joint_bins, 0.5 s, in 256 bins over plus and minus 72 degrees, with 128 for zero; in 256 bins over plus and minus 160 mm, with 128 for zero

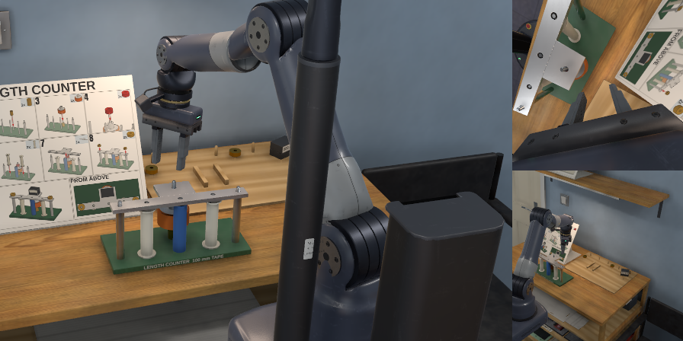R joints -17 42 68 7 73 -121, 549 174 1012, -7 9 -99, 69 72 2, 45. Torso joints 525. Base. Camera -951 588 1805, 82 -33 -46, -35 -94 6

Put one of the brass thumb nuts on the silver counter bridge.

137 149 100 139 129 178 105 128 128 128 128
